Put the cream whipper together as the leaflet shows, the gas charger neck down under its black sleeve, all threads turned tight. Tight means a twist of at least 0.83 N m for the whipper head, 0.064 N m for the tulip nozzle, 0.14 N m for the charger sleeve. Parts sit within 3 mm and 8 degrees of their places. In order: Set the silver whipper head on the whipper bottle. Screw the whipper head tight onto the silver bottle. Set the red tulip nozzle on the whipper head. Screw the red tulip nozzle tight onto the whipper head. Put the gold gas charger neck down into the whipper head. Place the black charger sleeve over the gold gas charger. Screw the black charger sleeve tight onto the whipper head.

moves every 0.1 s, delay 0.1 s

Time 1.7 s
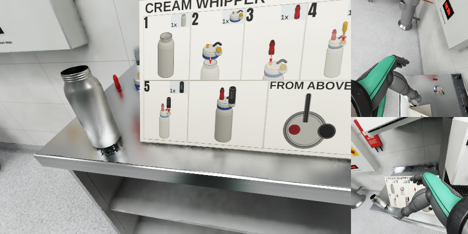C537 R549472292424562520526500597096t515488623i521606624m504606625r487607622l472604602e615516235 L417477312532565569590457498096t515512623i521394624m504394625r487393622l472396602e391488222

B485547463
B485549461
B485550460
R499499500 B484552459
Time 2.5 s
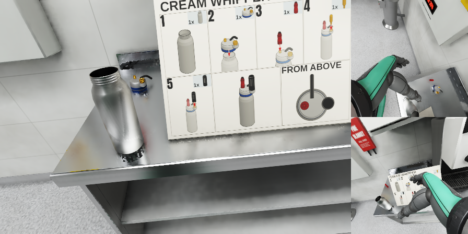C537 R549472292424562520526500597096t515488623i521606624m504606625r487607622l472604602e617516237 L417477312532565569590457498096t515512623i521394624m504394625r487393622l472396602e394488220

B483555456
B483556456
B483556456
B484555456
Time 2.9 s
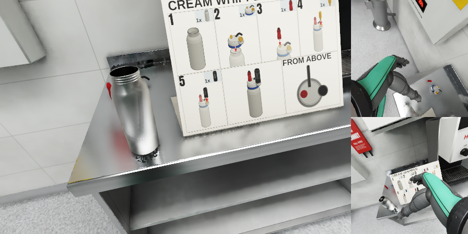C537 R549472292424562520526500597096t515488623i521606624m504606625r487607622l472604602e615516235 L417477312532565569590457498096t515512623i521394624m504394625r487393622l472396602e391488221

B484554456
B484554457
B484553459
B484551460
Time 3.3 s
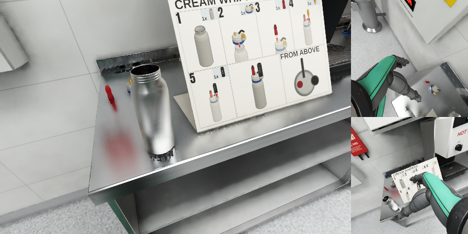C537 R549472292424562520526500597096t515488623i521606624m504606625r487607622l472604602e617516237 L417477312532565569590457498096t515512623i521394624m504394625r487393622l472396602e394488220

B484550460
B485549461
B486547463
B486544465
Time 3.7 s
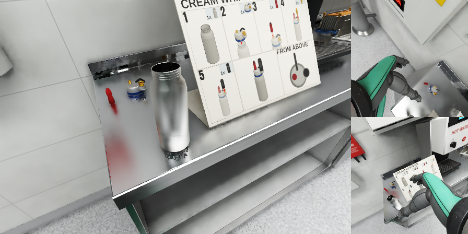C537 R549472292424562520526500597096t515488623i521606624m504606625r487607622l472604602e617516237 L417477312532565569590457498096t515512623i521394624m504394625r487393622l472396602e394488220

B487542466
B487540468
B488537470
B489535472
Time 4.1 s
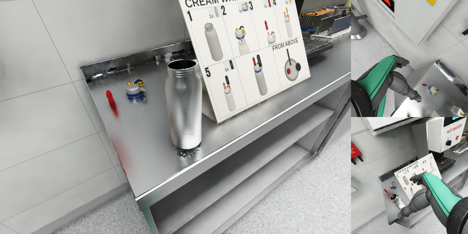C537 R549472292424562520526500597096t515488623i521606624m504606625r487607622l472604602e617516236 L417477312532565569590457498096t515512623i521394624m504394625r487393622l472396602e393488220

B490532475
B490529477
B491526479
B493523481
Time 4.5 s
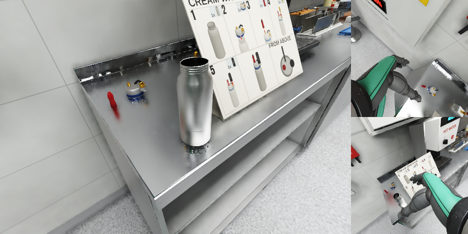C537 R549472292424562520526500597096t515488623i521606624m504606625r487607622l472604602e615516235 L417477312532565569590457498096t515512623i521394624m504394625r487393622l472396602e391488221

B494520484
B495516487
B495513490
B496510493
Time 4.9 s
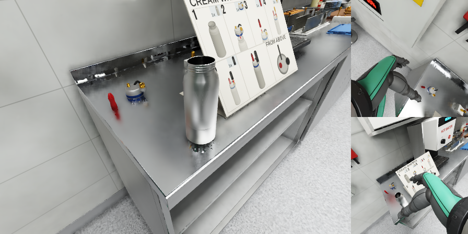C537 R549472292424562520526500597096t515488623i521606624m504606625r487607622l472604602e615516235 L417477312532565569590457498096t515512623i521394624m504394625r487393622l472396602e391488221

B498506495
B499503498
hold
hold
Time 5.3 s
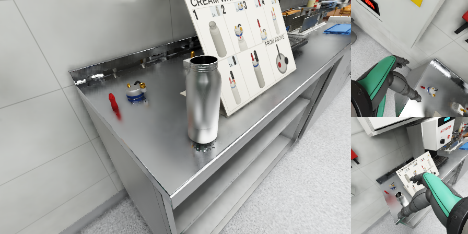C537 R549472292424562520526500597096t515488623i521606624m504606625r487607622l472604602e615516235 L417477312532565569590457498096t515512623i521394624m504394625r487393622l472396602e391488221

hold
hold
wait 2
R500499499 L500499499
R500494498e499496500 L500495498e499496499
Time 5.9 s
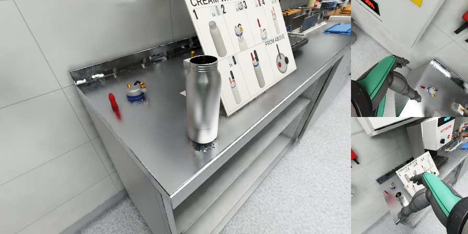C537 R549472292424562520526500597096t515488623i521606624m504606625r487607622l472604602e615516235 L417477312532565569590457498096t515512623i521394624m504394625r487393622l472396602e391488221

R499488497e498490498 L499489497e498489498
R499483497501500500500e498484496 L499483497501500500500e497482497
R499480497e497481494 L499480497e497477496
R499476498e496477495 L499476498e498473496
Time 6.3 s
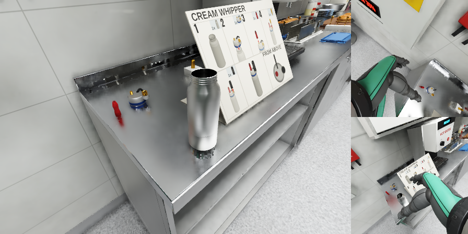C535 R550472294424562521526500597096t515488623i521606624m504606625r487607622l472604602e615518237 L418478314532564570590457498096t515512623i521394624m504394625r487393622l472396602e392491224

R500473500e495474496 L500473500e500471497
R500476501e496476495 L500476501e500473497
R500480500e497479494 L500480500e499476496
R500482500e498481494 L500482500e498477496
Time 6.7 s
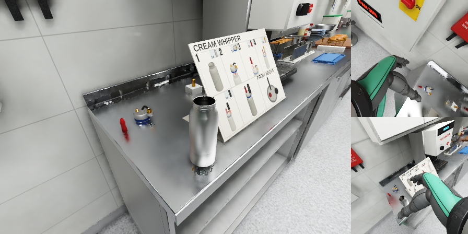C532 R552474300424562521526500596096t515488623i521606624m504606625r487607622l472604602e615519240 L420479320532564569590457497096t515512623i521394624m504394625r487393622l472396602e393489228

R500481500e498480494 L500481500e498476496
R500480500e498479494 L500480500e498475496
R500479500e497478494 L501479500e499475497
R500481501e498480495 L501480500e499476497
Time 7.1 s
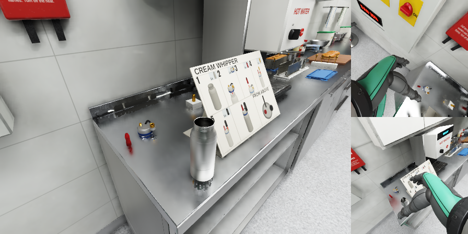C529 R554476305424562521527500596096t515488623i521606624m504606625r487607622l472604602e615521242 L422482325532564569590457497096t515512623i521394624m504394625r487393622l472396602e394490232

R501481501e498480495 L500480501e499476497
R501479501e497479495 L500479501e499475497
R500479501e497478495 L500479500e500475497
R500480501e498479496 L500480500e500476497
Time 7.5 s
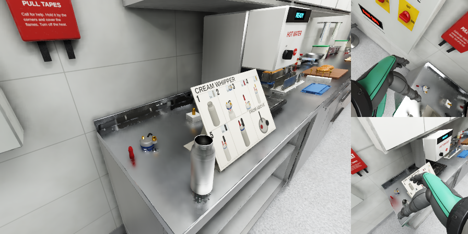C527 R555478309424562521527500596096t515488623i521606624m504606625r487607622l472604602e615524244 L423484330533564569590457497096t515512623i521394624m504394625r487393622l472396602e395491235

R500480500e498480496 L500481501e500477498
R500481501e498480496 L500481501e500477498
R501482501e498480496 L500481501e500477498
R501480501e498479497 L501480501e500477499
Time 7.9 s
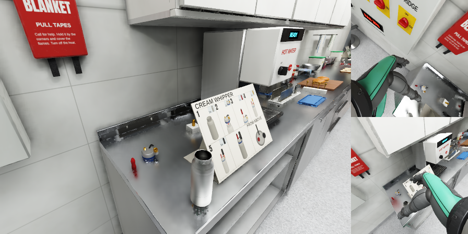C525 R556480313425562521527500596096t515488623i521606624m504606625r487607622l472604602e615525246 L424485334533564569590457497096t515512623i521394624m504394625r487393622l472396602e396491238

R500480501e498479497 L501480501e500477499
R500481501e498480498 L500481501e500477499
R500483501e499481497 L500483501e499478499
R500487501e501484496 L500487501499500500500e498480499
